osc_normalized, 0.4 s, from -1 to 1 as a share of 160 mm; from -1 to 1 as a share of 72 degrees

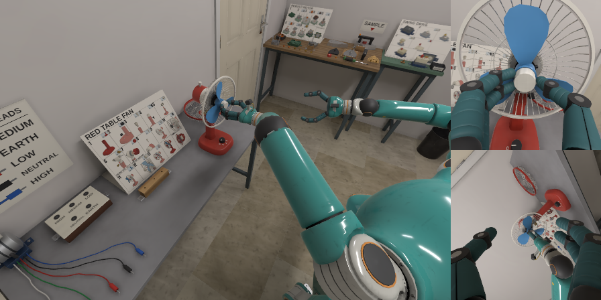R 606 -228 262, 77 58 -28, -55 38 -74, 90, tips 0 -54 145, 12 53 146, -12 53 147. L 767 97 272, 91 41 0, 41 -91 10, 29, tips 0 24 145, 12 -23 146, -12 -22 146. Base. Camera 84 492 796, 60 -35 -71, -48 -88 2

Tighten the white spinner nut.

[0.000, 0.000, 0.000, 0.000, 0.000, 0.000, -0.42, 0.000, 0.000, 0.000, 0.000, 0.000, 0.000, 0.000, 0.000, 0.000, -0.002, -0.002, 0.004, -0.617, -0.280, 0.000, 0.35, 0.000, 0.028, 0.001, 0.000, -0.016, 0.001, 0.000, -0.028, 0.001, 0.000, 0.000, 0.000]
